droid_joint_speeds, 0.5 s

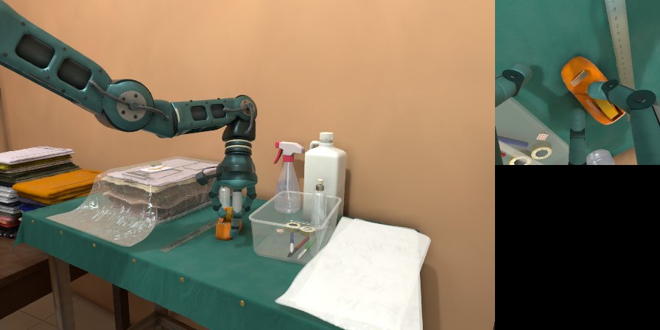R joints 18 50 42 -20 -108 -65, 583 -159 59, 14 23 -96, 73 63 26, 56, tips 0 -63 152, 19 11 153, -21 12 153. Torso joints 628. Camera -76 -643 351, 81 54 -21, 55 -83 0

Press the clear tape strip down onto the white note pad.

[0.00, 0.02, -0.11, 0.01, 0.09, 0.03, 0.65, 0.000, 0.000, 0.000, -0.002, -0.002, 0.000, 0.000, 0.000, 0.000, 0.000]
